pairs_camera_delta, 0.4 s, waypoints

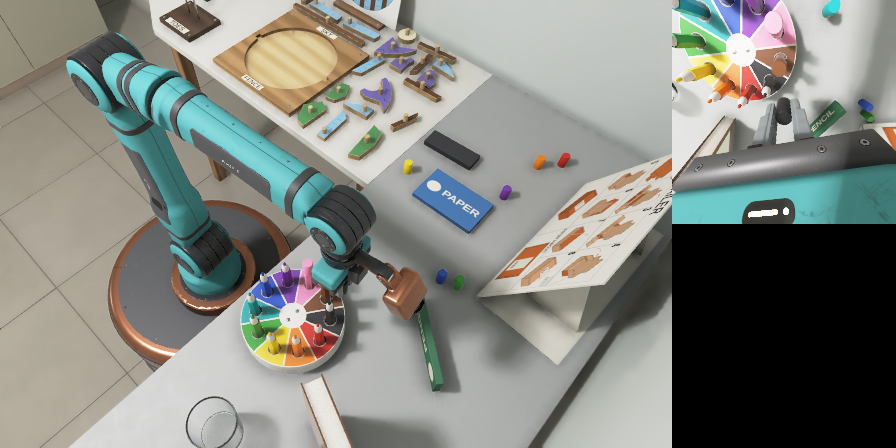R 12 114 945, 2 54 84, 59 -68 42, 20. Base. Camera 1027, -1 -54 -84

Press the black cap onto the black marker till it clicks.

position x=-25 y=+18 z=-7 rotation rx=-0.3 ry=+0.5 rz=+1.4 grip=-20 | base forward=+0 left=+0 turn_left=+0.0
